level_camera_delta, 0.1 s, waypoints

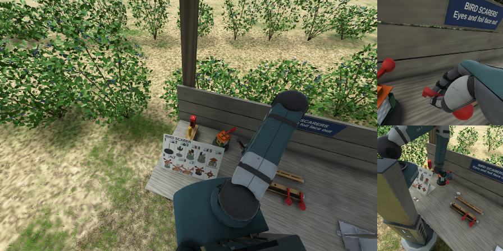R 384 856 457, -19 89 42, 93 2 38, 7, tips 15 35 124, 21 57 126, 4 58 125. Base. Camera 1051, 0 80 60, 100 0 0

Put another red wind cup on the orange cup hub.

R425506582498473500493t501514495i499489496m500496498 B500500500
